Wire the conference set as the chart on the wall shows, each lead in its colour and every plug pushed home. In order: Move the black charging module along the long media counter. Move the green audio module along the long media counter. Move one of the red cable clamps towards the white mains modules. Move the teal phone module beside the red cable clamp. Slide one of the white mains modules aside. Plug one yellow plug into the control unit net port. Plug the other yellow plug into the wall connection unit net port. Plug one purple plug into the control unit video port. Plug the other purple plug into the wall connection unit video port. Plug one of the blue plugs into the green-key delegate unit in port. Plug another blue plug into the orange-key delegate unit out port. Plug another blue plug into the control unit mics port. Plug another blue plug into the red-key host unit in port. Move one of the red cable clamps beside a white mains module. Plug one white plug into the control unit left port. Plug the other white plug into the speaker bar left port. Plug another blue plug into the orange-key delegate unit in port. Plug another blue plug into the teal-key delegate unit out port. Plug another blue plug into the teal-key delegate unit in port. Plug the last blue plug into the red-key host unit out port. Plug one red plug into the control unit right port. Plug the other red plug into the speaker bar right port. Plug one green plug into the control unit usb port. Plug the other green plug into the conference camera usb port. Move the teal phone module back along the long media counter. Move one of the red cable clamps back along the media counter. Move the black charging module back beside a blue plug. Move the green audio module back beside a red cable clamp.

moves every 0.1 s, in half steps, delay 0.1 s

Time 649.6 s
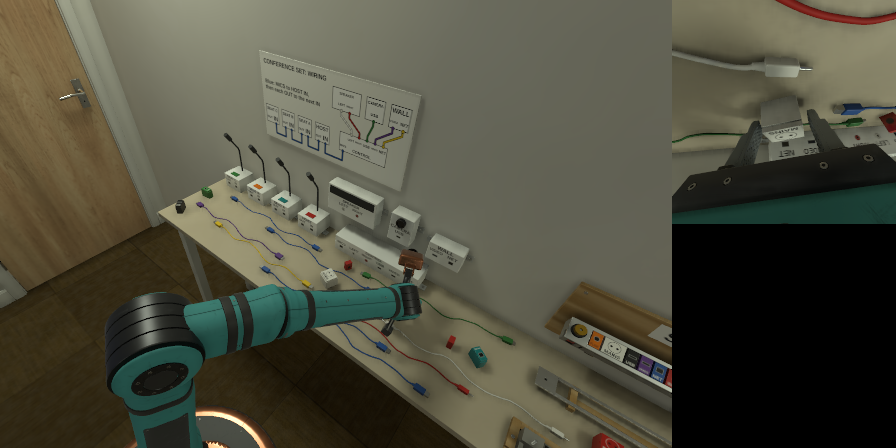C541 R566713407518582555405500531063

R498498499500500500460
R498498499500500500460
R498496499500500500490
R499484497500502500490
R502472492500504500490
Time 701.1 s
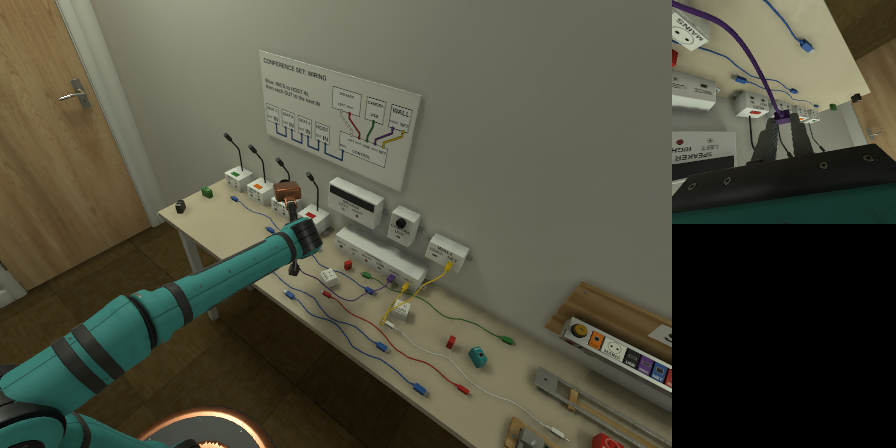C541 R479669433480568570404499473019

R633494453500554500500
R637506452500554500500
R640512451500554500500
R642514449499554497500
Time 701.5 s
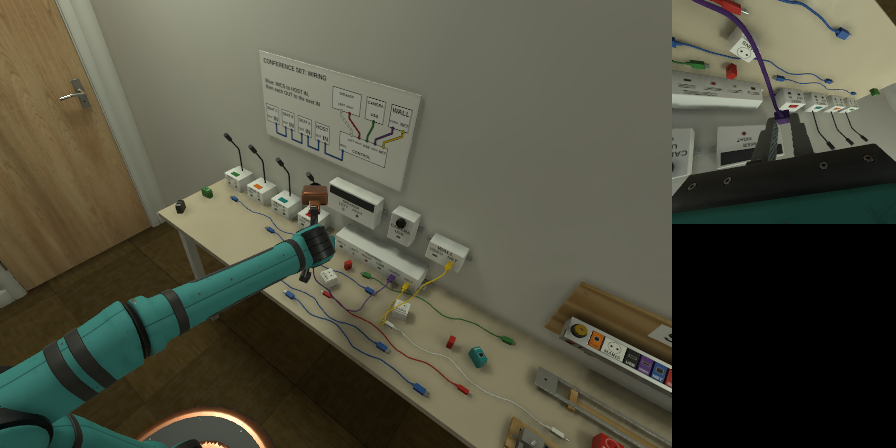C541 R499668426499568573400498501019

R646514451499552497500
R650512452499552497500
R655512456499548497500
R656508460499546497500
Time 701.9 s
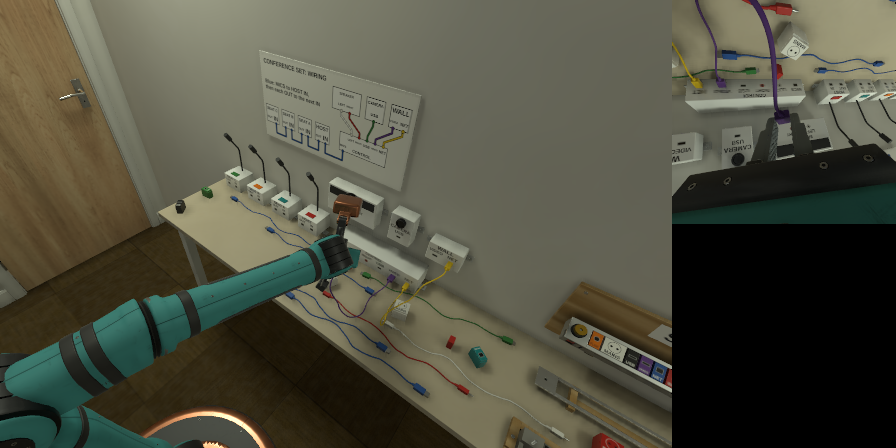C541 R521670419519568571404499527019

R657506469499540497500
R657504475501534498500
R659504482499528497500
R658502486501526498500
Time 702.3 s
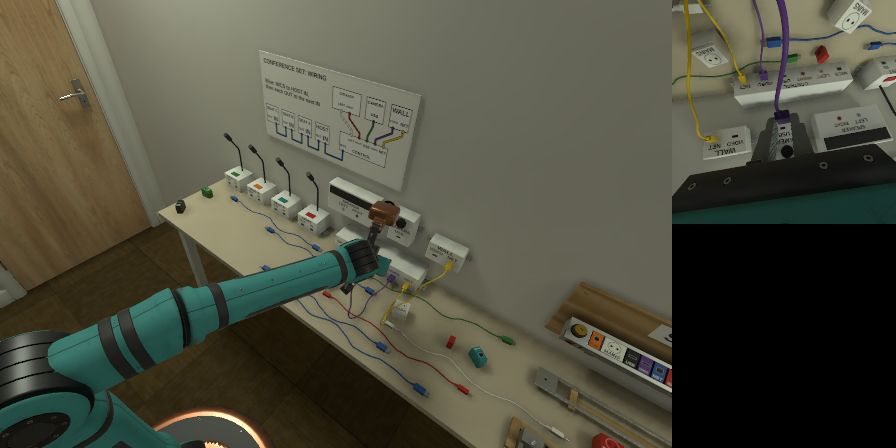C541 R545671414533568565412499547019

R658502492498524499500
R652506497500522500500
R635516512498516499500
R610524523501512498500
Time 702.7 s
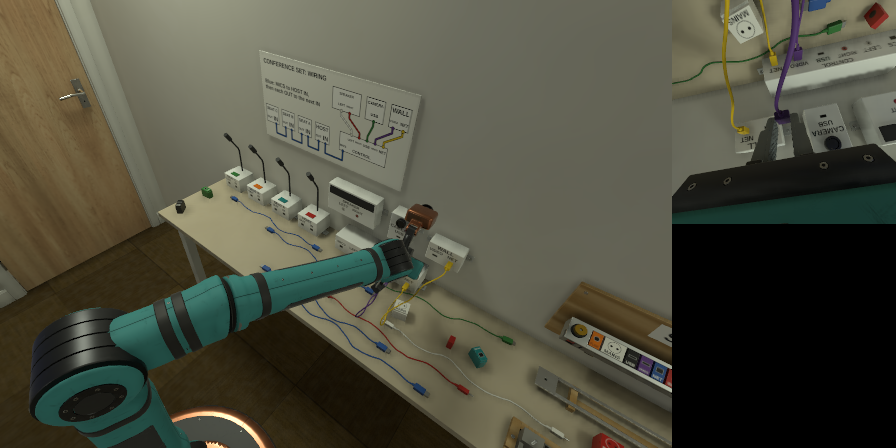C541 R568671413541568560418499557019

R575526528
R544522525
R524512518
R511508512
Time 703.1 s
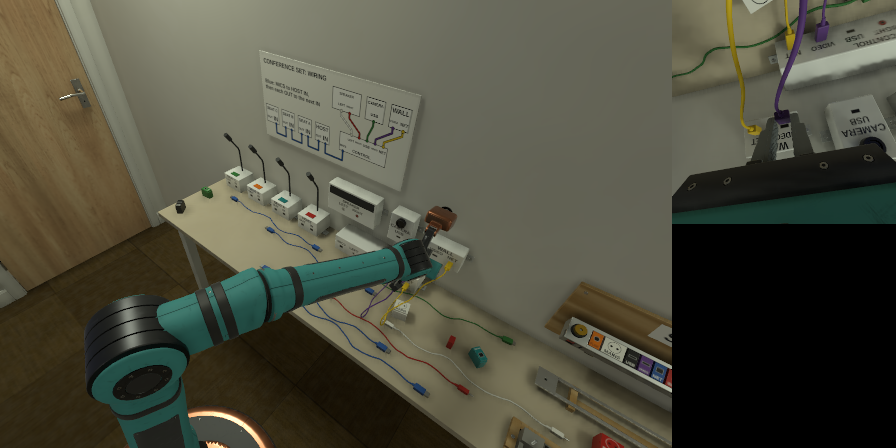C541 R581675417544568559420499560019

hold
hold
R499500502
hold
hold
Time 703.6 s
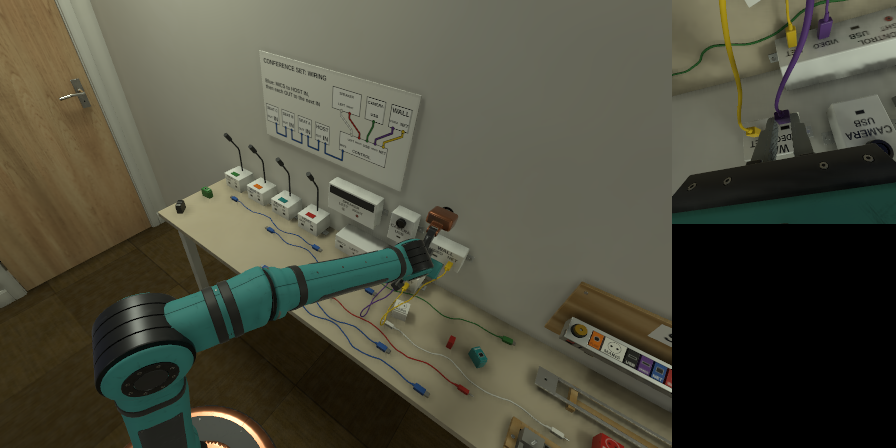C541 R582676418544568559420499560019

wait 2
R502496501
R505496504498500499500
R508494507
R510494509
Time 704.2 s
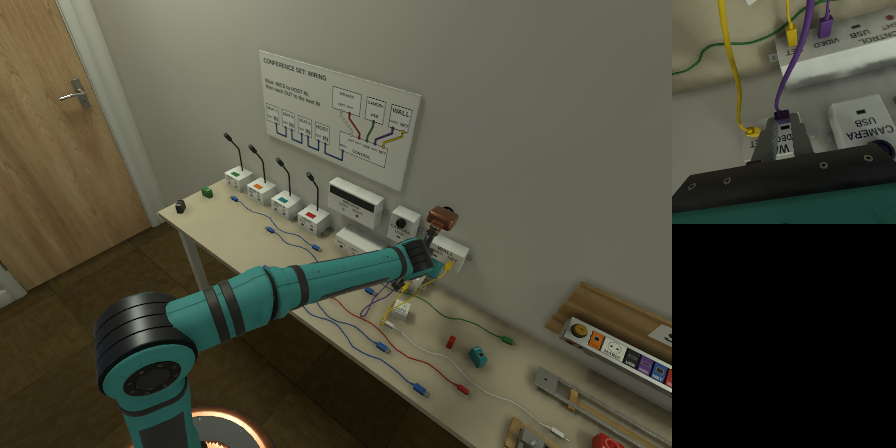C541 R582676418544568559420499560019

R510494509
R510492507
R510494507499500502500
R510494507
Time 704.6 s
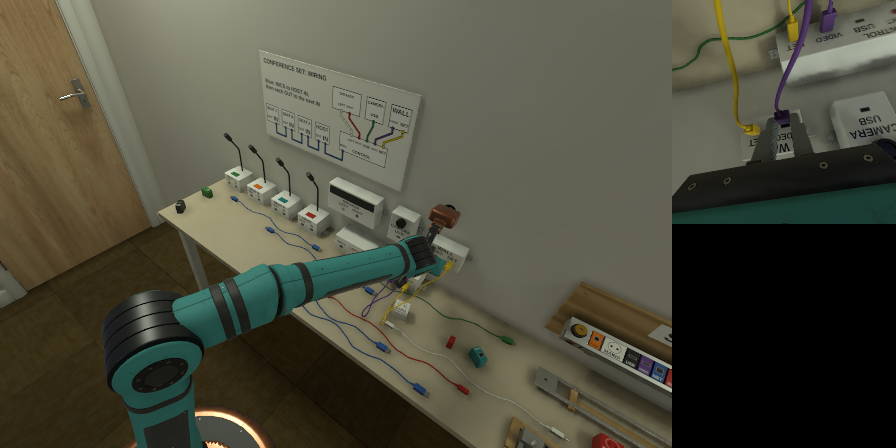C541 R584676420544568558420500560019

R510494509
R510494509
R509494511
R509496511
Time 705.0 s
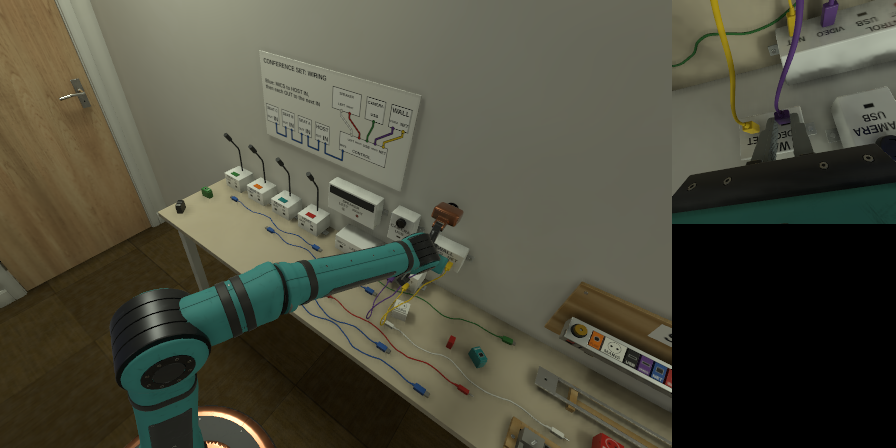C541 R586675421543569558420499560019

R509498511
R509498511
R508498513
R510498516
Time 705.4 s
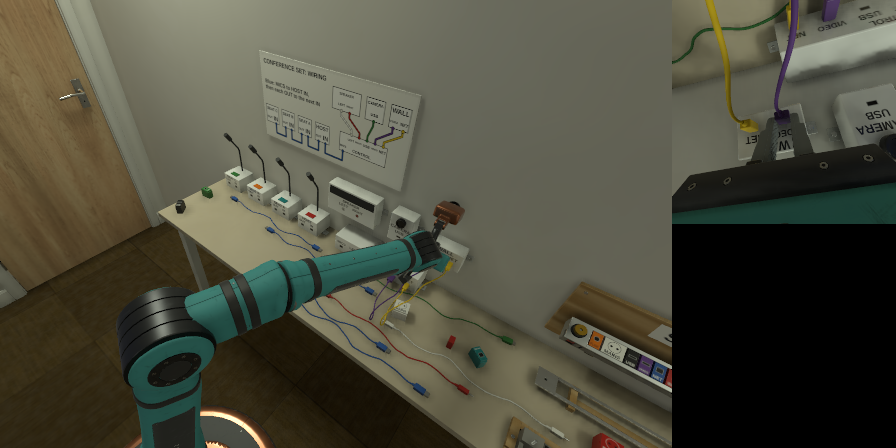C541 R587675423543569558420499560019

R512498516
R513498519
hold
R498498499501500498500
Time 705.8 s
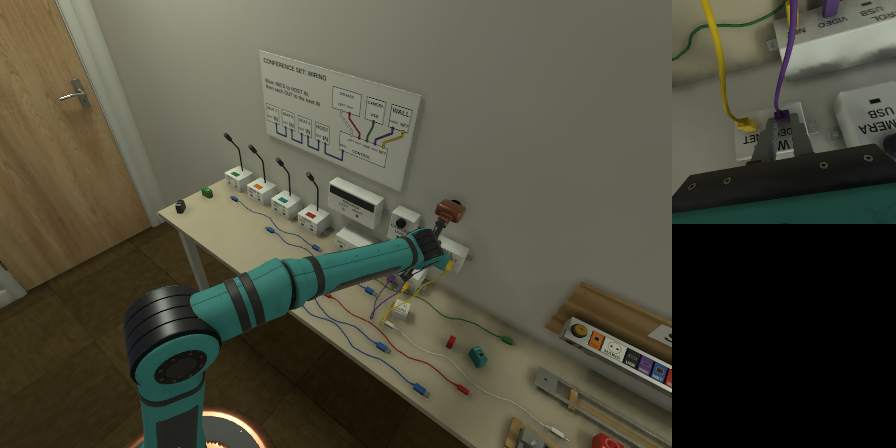C541 R588675424542570557420499560019

hold
hold
hold
hold
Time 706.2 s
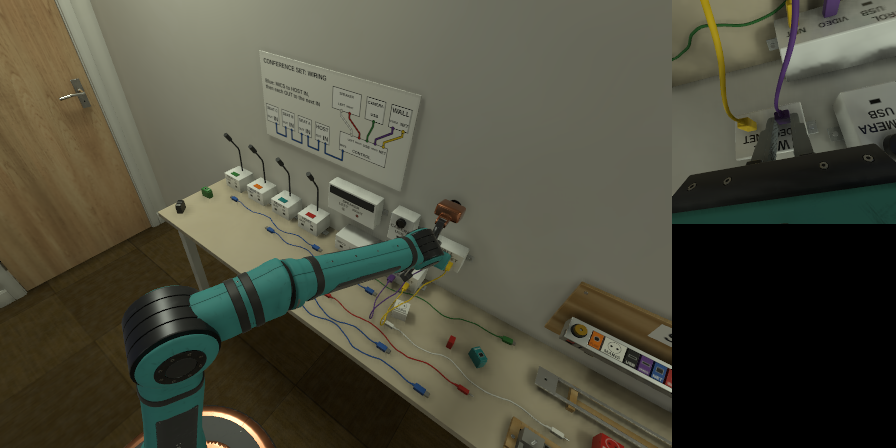C541 R588675424543570557420499560019

hold
R498496499
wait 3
R498496499500500500515
hold
hold
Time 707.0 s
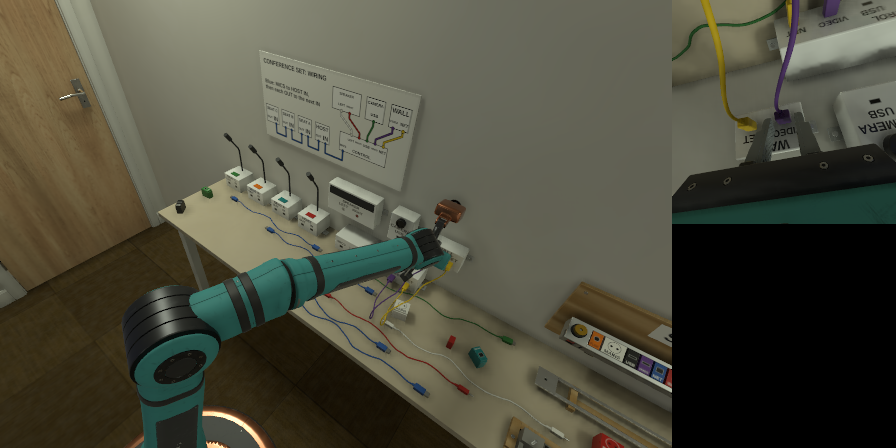C541 R588675424543570557420500560034

hold
R496496499
R489488490
R478476482500498500500
R449468483500490500500
R420468493500482500500
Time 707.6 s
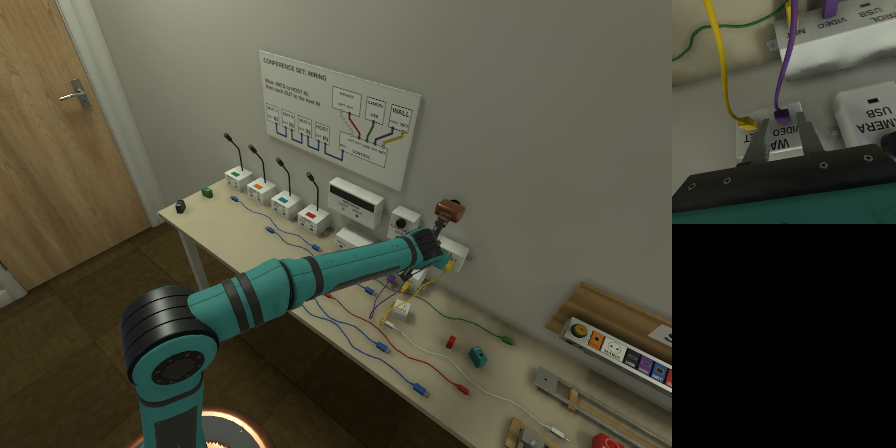C541 R587674423543570557420499560034

R393484520500470500500
R375504548502460501500
R367522568502454501500
R361530579502450501497
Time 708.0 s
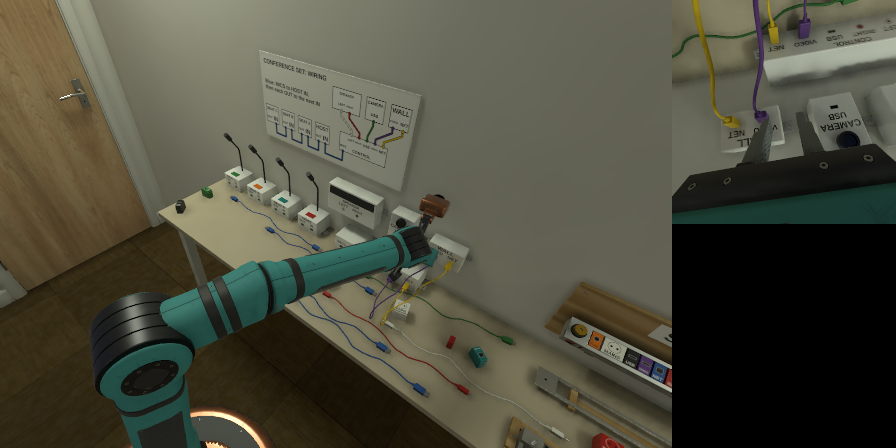C541 R574671424536570562413500550034

R358534580502450501500
R358534582502448501500
R358536582502448501500
R358534580502448501500
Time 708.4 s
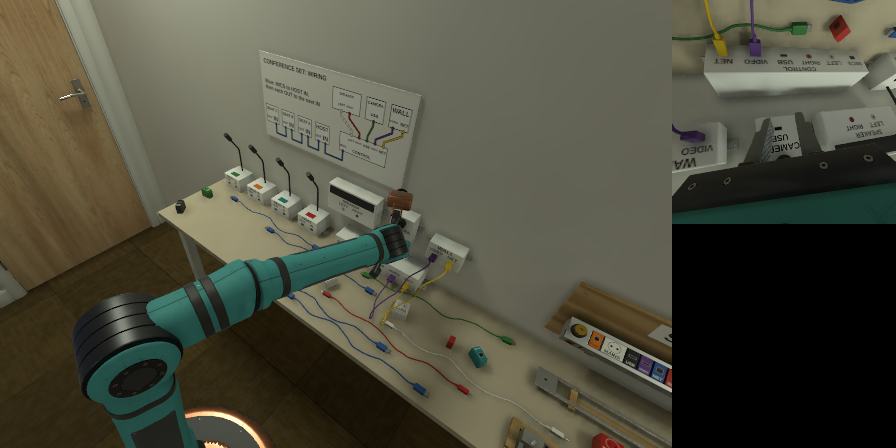C541 R553676436519569569404500527031

R358534580502448501500
R358534580502448501500
R359534578502448501500
R359536578499450502500
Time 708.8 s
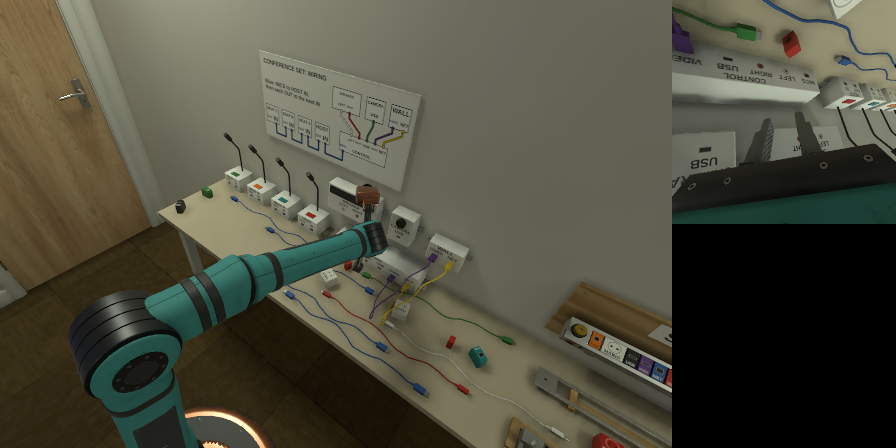C541 R532681448500569572400500500031

R358534576501450503500
R358534576501450503500
R358534576501448503500
R360534577502448501500
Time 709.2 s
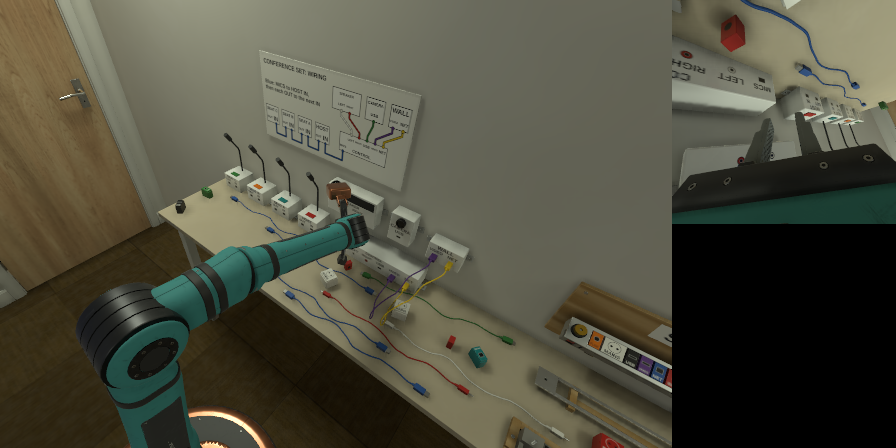C541 R508688461480569570404500472031

R360536575502448501500
R360534575501448503500
R361534573501448503500
R361534573499448502500
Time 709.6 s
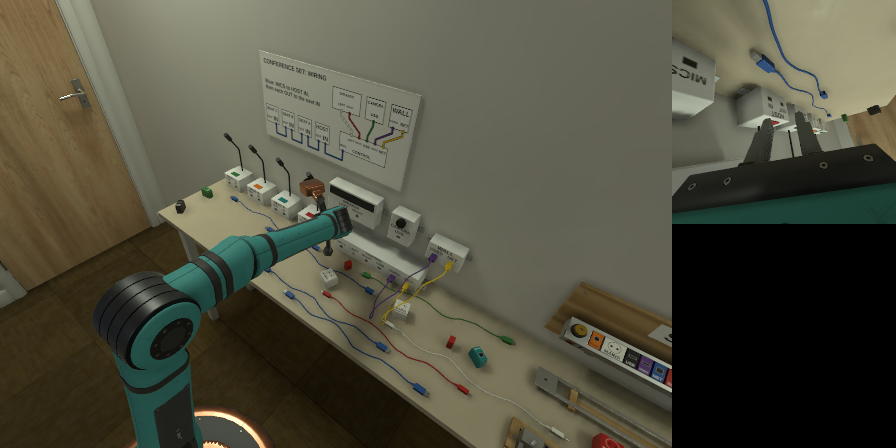C541 R490692471464569563413501450031

R361534571501448503500
R363534571501450503500
R374534564501454503500
R389534557501460503500
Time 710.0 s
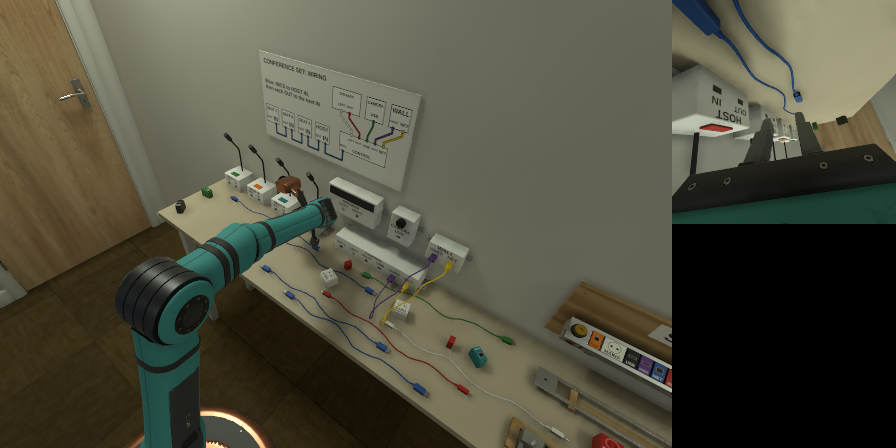C541 R469698482448569551430500429031

R418530541499470502500
R448526525500480500500
R473520512
R486512504502494501500
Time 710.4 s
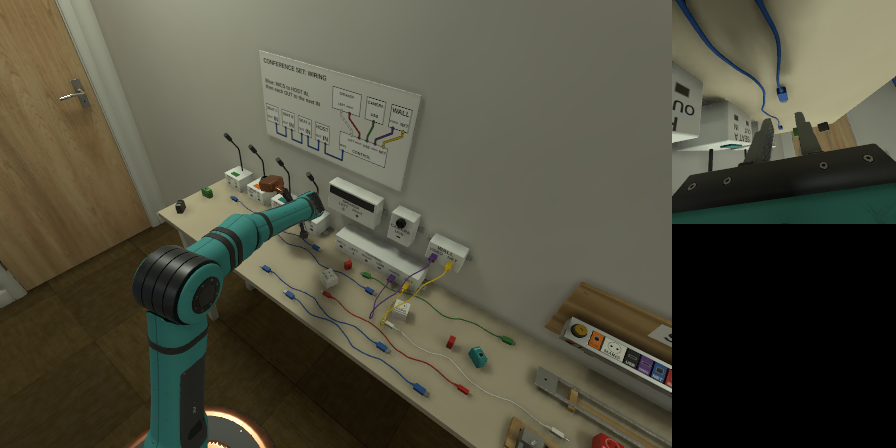C541 R455703490440568541444500417031

R493506502
R496504501
R498500499
hold
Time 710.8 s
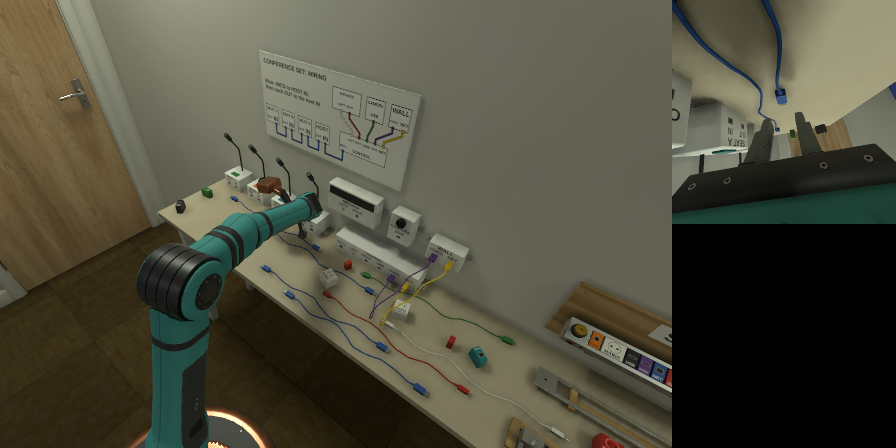C541 R453705491439568540446500416031

hold
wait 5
R496508501500502500500
R487520506498506499500
R480536510498508499500
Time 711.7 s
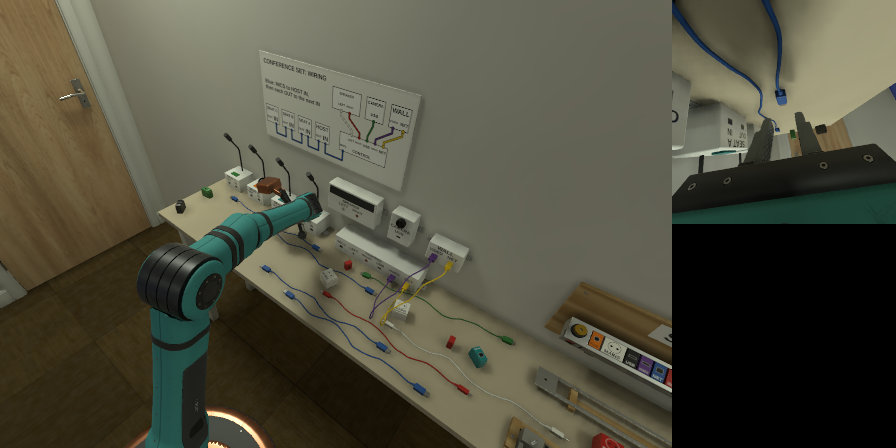C541 R453706491439568540446500416031

R477546512498510499500
R483544507
R491536503
R496524499
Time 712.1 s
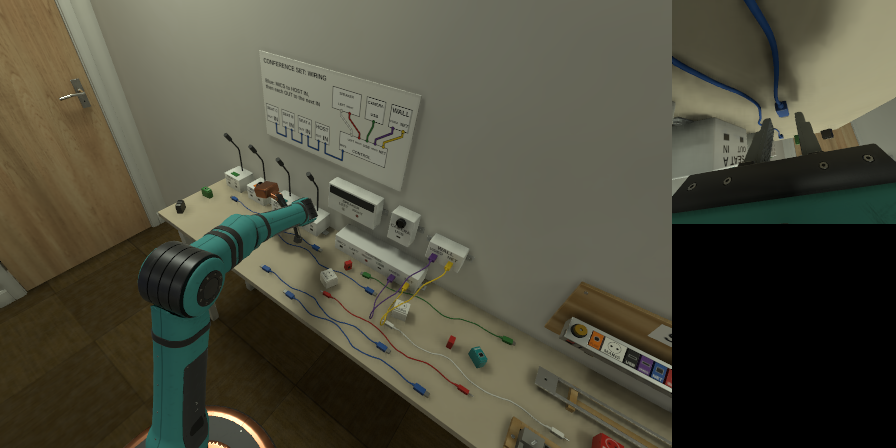C541 R450713493441569542442499419031

R499512497
R499504497
hold
hold
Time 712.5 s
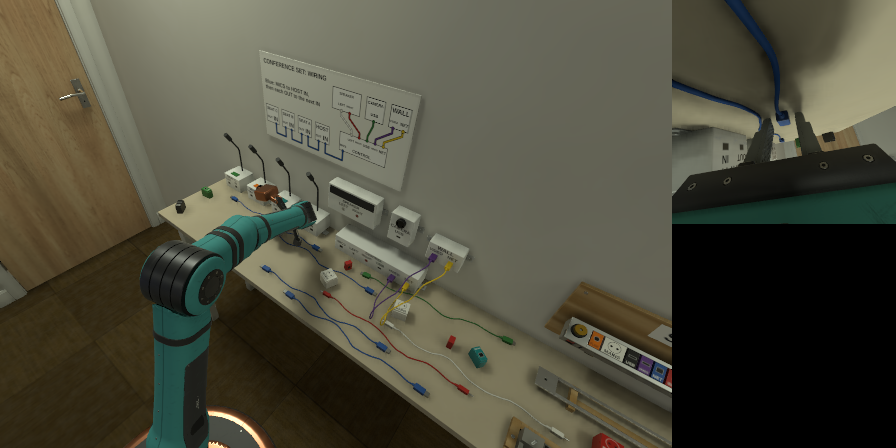C541 R449716493441569542442499419031

R501498498502500501469
hold
hold
hold
R499488497
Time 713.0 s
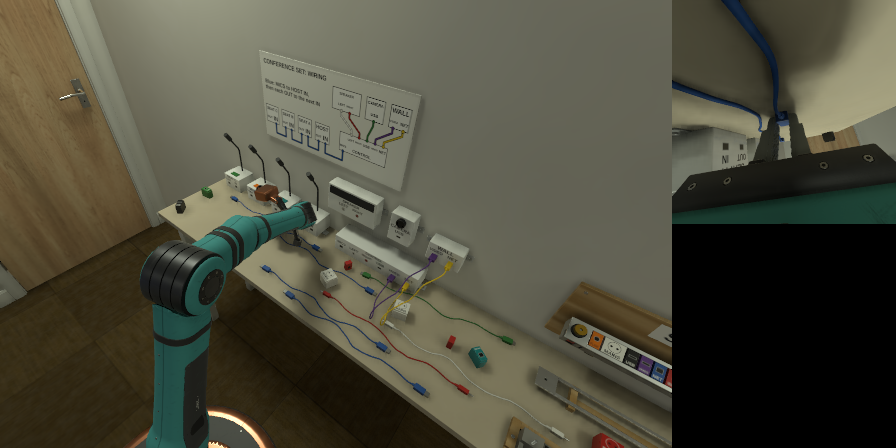C541 R449716493441568543442500419015

R499470497
R492446504500502500500
R483418513500506500500
R462410532500510500500
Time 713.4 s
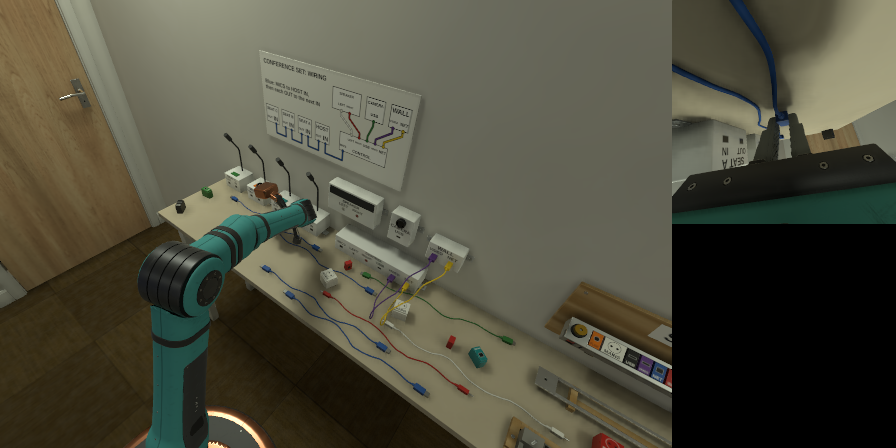C541 R449711494441568543441500419015

R436416555500518500500
R413430575500524500500
R398440587502528501500
R393444591502530501500
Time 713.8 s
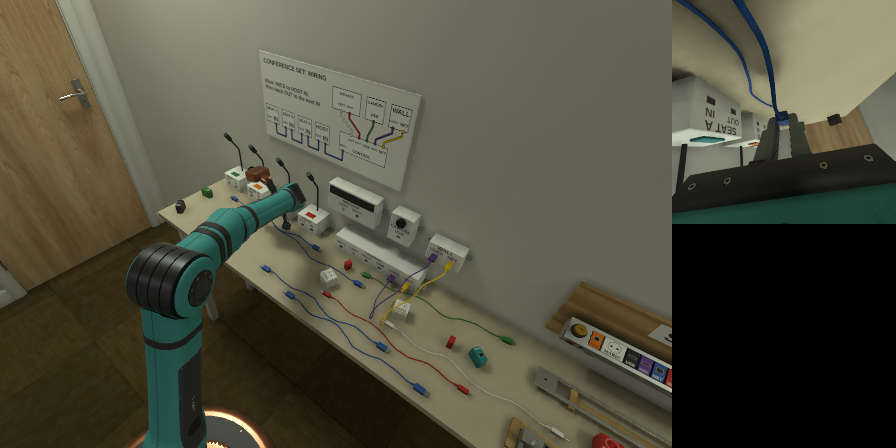C541 R438699504446569548433499426015

R392448593503532499500
R392452593503534499500
R392458593503538499500
R398468587504544501500
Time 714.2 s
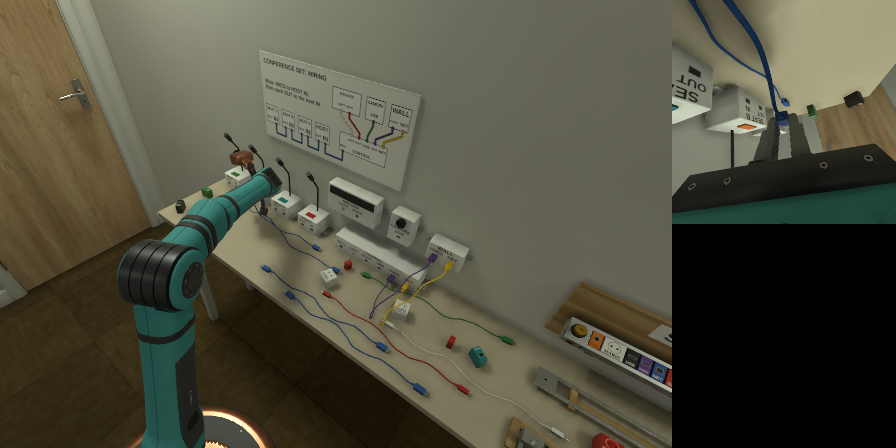C541 R424692516454569556423499437015

R408478577504548501500
R420492565502552501500
R432500554503552499500
R442510544503554499500
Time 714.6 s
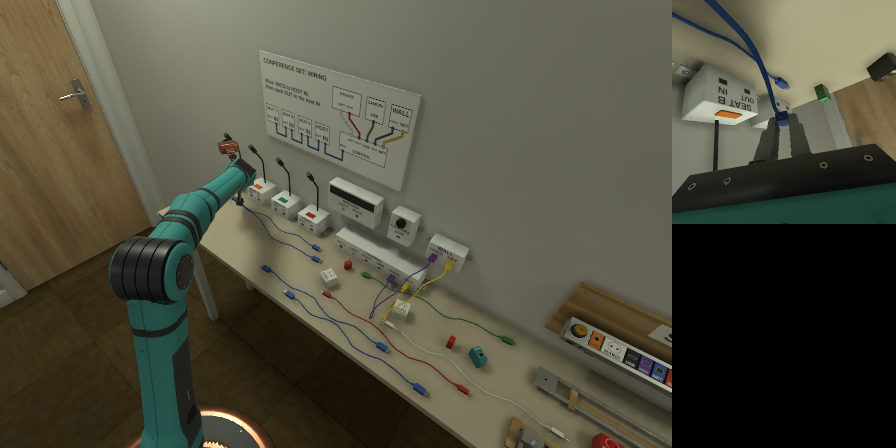C541 R410690528469569565410499457015

R450516536503554499500
R457520530503554499500
R460522525503552499500
R463524524502552501500
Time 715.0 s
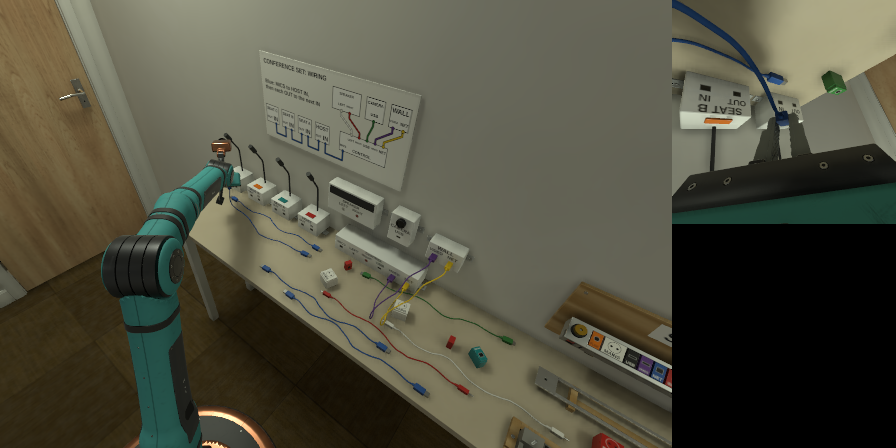C541 R402693534489569571401500484015

R464524520502552501500
R466526521502554501500
R467528519503554499500
R467526517503554499500
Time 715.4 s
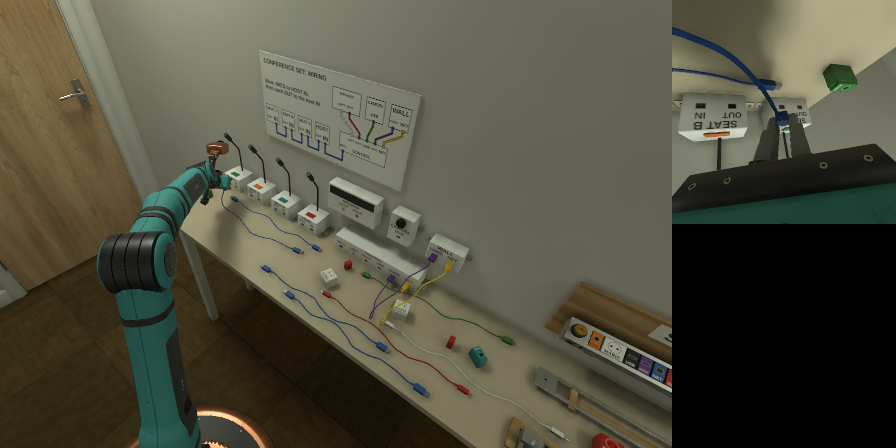C541 R397698538508569572401500511015

R469528517501554498500
R469526517501554498500
R471530518501554498500
R479534525503550499500
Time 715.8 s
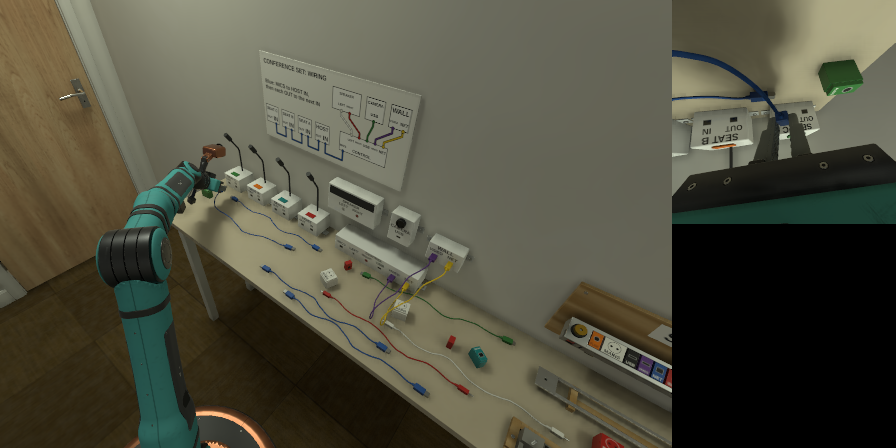C541 R391703541530569566409500542015

R491542533503544499500
R503540537501532498500
R510532533500520500500
R510520522500510500500
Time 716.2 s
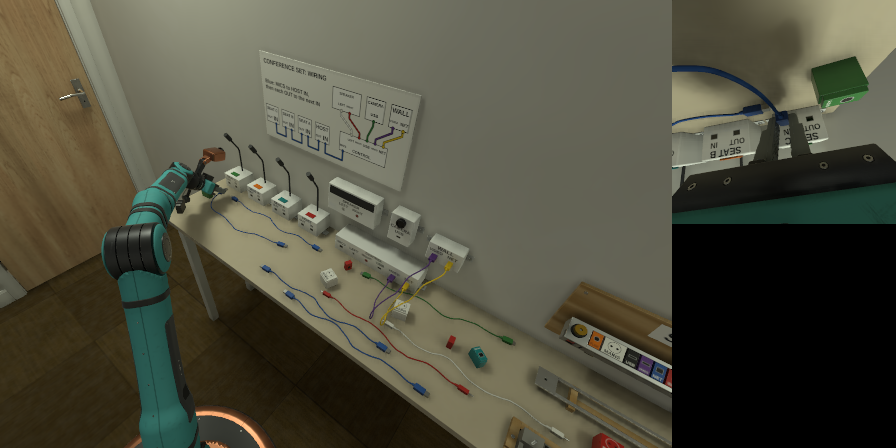C541 R390709546542568559418500558015

R508510513
R506504508
hold
hold
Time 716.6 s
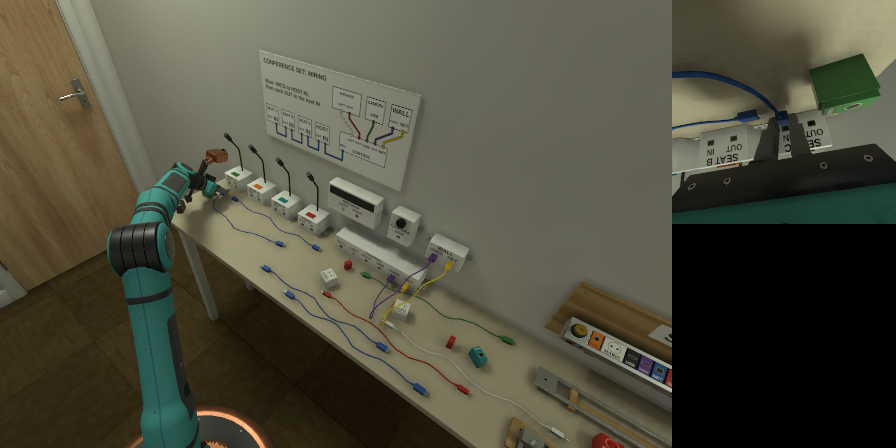C541 R392711549544568558420500560015

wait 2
R503496499
R506496502
R509496505500502500500
R513496506499502502500
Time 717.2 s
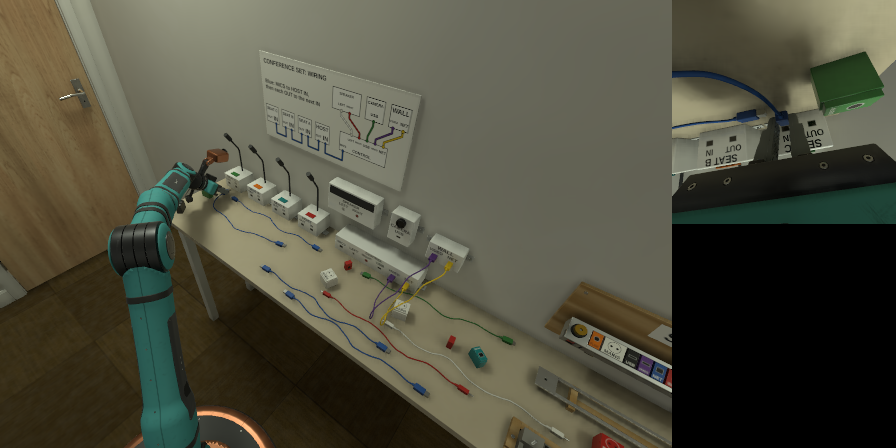C541 R392711549544568558420500560015

R513496506
R513494506499502502500
R512494508
R512494508
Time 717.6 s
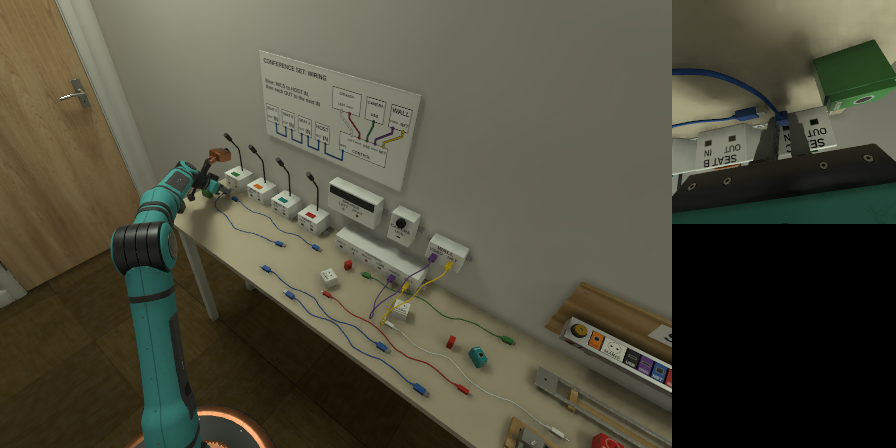C541 R394711550544569557421500561015

R512496508500502500500
R512496508
R512496508
R511494510
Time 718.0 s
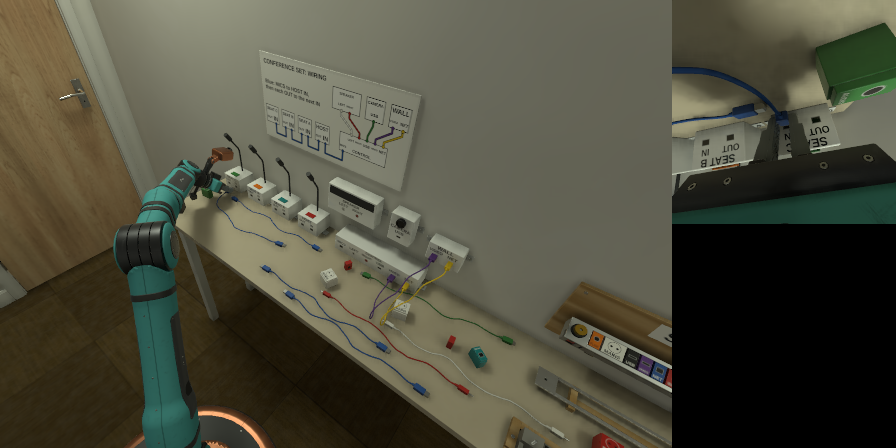C541 R396711552544569557421500562015

R511494510
R510494509
R510496509
R510496509
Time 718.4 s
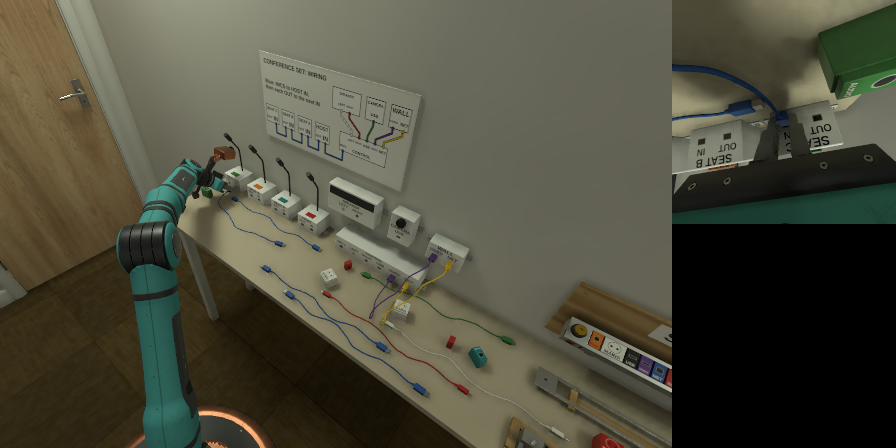C541 R398711554544569557421500562015

R511496510
R511498512
R513498513500500500500
R513498513
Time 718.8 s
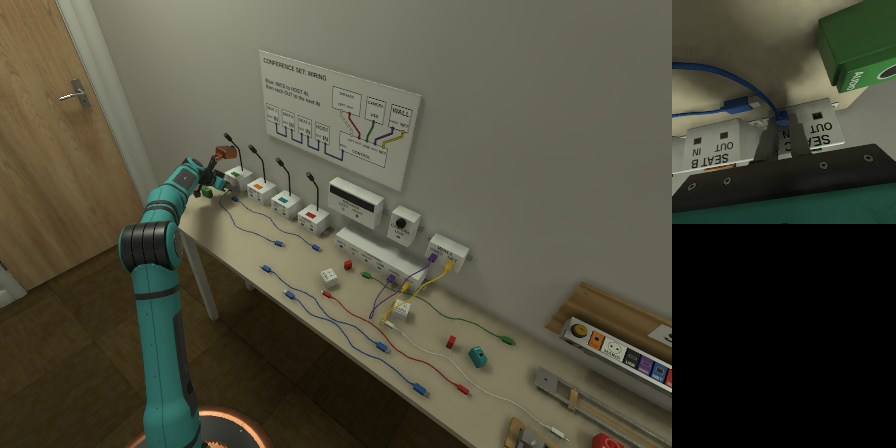C541 R399711555544570556421500562015

R512498514
hold
R508498509
R502498501
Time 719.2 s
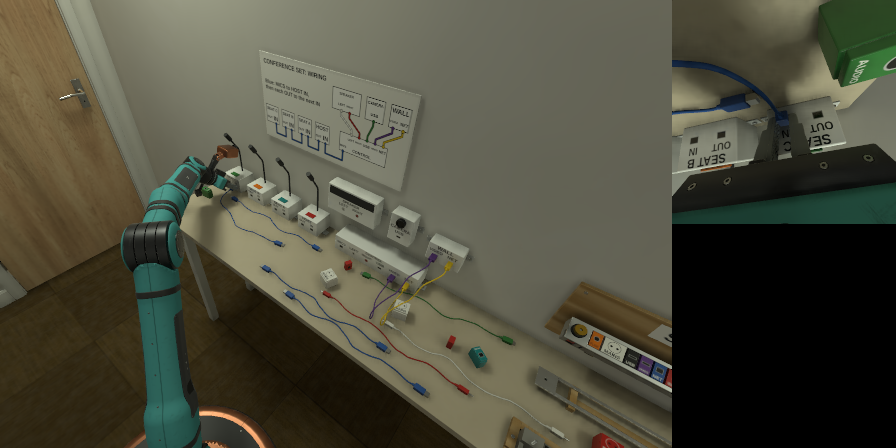C541 R399711556544570556421500562015

R503498499
hold
hold
hold
R501496498500500500500
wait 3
